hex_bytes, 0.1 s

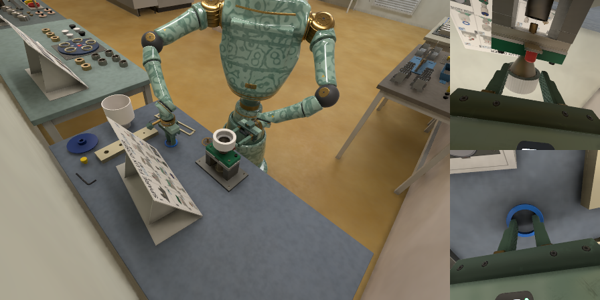R -215 779 779, 0 100 0, -71 0 70, 28. L 88 649 676, -70 0 -71, 71 0 -70, 56. Base. Camera 792, 5 73 69, 100 -7 0

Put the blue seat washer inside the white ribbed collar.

7FE7F273B800800800AF98008008008008008007ED800800800
